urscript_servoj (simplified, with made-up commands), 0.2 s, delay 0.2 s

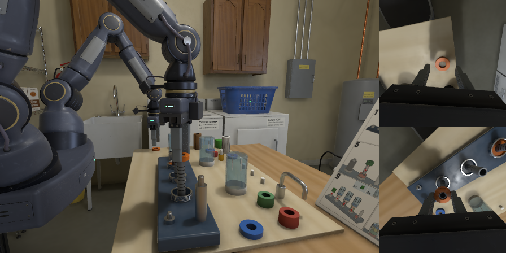R joints -30 23 -36 111 -9 49 37, 412 -235 148, 0 0 -100, 57 82 0, 37. L joints -7 32 -20 115 -18 32 -14, 408 266 52, 0 0 -100, 32 95 0, 57. Torso joints 571. Base. Camera 315 -646 280, 27 95 -17, 96 -27 0
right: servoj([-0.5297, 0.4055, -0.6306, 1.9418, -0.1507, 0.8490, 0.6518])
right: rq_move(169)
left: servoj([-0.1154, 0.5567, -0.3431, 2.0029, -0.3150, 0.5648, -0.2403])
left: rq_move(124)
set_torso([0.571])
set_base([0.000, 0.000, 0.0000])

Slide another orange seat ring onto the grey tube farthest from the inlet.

right: servoj([-0.4937, 0.4549, -0.6168, 1.9651, -0.1316, 0.7726, 0.6356])
right: rq_move(254)
left: servoj([-0.1152, 0.5576, -0.3428, 2.0016, -0.3146, 0.5658, -0.2405])
set_base([0.000, 0.000, 0.0003])
